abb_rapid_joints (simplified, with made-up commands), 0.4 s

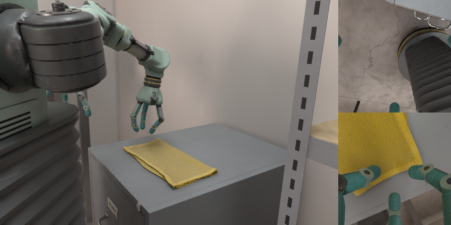R joints 102 -24 131 65 40 89 37, 589 -155 85, -13 16 -98, 9 98 15, 43, tips 0 -29 147, 25 15 147, -26 15 147. L joints 99 24 -98 103 -115 102 -44, 475 77 160, 0 0 -100, 0 -100 0, 142, tips 0 82 147, 71 -41 147, -71 -41 147. Torso joints 260. Camera -316 -441 394, 94 20 -26, 21 -98 1
T_ROB_R: MoveAbsJ [102.3,-24.0,131.1,64.7,40.3,89.1,36.9], v10, fine, tool0;
T_ROB_R: g_MoveTo 43.2;
T_ROB_R: Set_thumb [0.0,-29.4,147.0];
T_ROB_R: Set_index [25.4,15.1,146.9];
T_ROB_R: Set_middle [-26.0,14.9,146.8];
T_ROB_L: MoveAbsJ [98.6,24.4,-97.6,103.1,-115.1,101.7,-43.7], v10, fine, tool0;
T_ROB_L: g_MoveTo 142.1;
T_ROB_L: Set_thumb [0.0,82.0,146.6];
T_ROB_L: Set_index [71.1,-41.1,146.5];
T_ROB_L: Set_middle [-71.1,-41.1,146.5];
Set_torso [260.3];

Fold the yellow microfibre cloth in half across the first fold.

T_ROB_R: MoveAbsJ [99.5,-24.5,129.2,56.6,36.4,86.8,63.7], v100, fine, tool0;
T_ROB_R: g_MoveTo 43.0;
T_ROB_R: Set_thumb [0.0,-30.0,146.9];
T_ROB_R: Set_index [25.5,15.3,146.9];
T_ROB_R: Set_middle [-26.2,14.8,146.8];
